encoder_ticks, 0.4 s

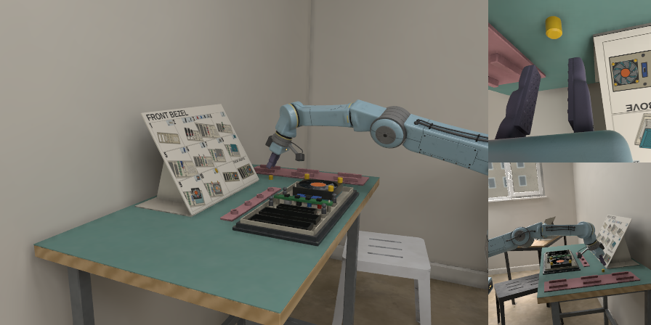R joints 3 70 -23 25 8 74 -36, 854 -92 56, 42 2 -91, -2 100 1, 28. Torso joints 417. Base. Camera 305 1166 352, 45 -87 -21, -89 -46 0
2084,2845,1785,2336,2140,2888,1636,28,417,0,0,2048

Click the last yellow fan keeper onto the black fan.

2082,2854,1778,2326,2132,2896,1651,28,417,0,0,2048
